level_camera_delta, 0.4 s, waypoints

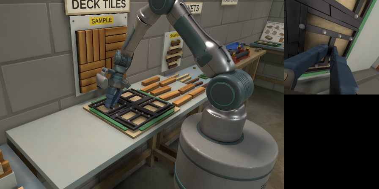R -143 554 1009, -25 92 -30, -61 -39 -69, 12. Base. Camera 582, 2 43 90, 100 -5 0

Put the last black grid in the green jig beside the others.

R499501499501500500515 B500500500
